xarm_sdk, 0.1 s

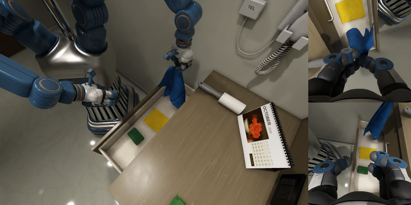R 354 238 927, -43 56 -71, 67 73 17, 35, tips 0 -29 114, 15 29 116, -15 29 116. L 228 554 933, 0 0 -100, -82 -57 0, 0, tips 0 9 112, 16 -11 114, -15 -11 114. Camera 682 422 1420, -48 1 -88, 6 100 -2
right.set_servo_cartesian([354.1, 237.6, 926.5, 166.3, -43.1, 146.9])
right.set_gripper_position(260)
right.move_thumb(0.0, -28.5, 114.1)
right.move_index(15.3, 29.2, 116.0)
right.move_middle(-15.3, 29.2, 116.0)
left.set_servo_cartesian([228.0, 553.9, 932.9, 179.8, 0.2, -55.4])
left.set_gripper_position(0)
left.move_thumb(0.0, 9.1, 111.5)
left.move_index(16.1, -10.8, 114.5)
left.move_middle(-15.0, -10.7, 114.2)

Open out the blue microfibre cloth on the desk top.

right.set_servo_cartesian([341.8, 258.7, 904.8, 165.8, -49.6, 141.8])
right.set_gripper_position(230)
right.move_thumb(0.0, -28.3, 114.2)
right.move_index(15.3, 27.7, 116.3)
right.move_middle(-15.3, 27.7, 116.3)
left.set_servo_cartesian([241.9, 537.6, 975.3, 179.9, 0.2, -51.4])
left.move_thumb(0.0, 3.2, 107.5)
left.move_index(15.4, -5.5, 111.0)
left.move_middle(-15.0, -4.5, 110.9)
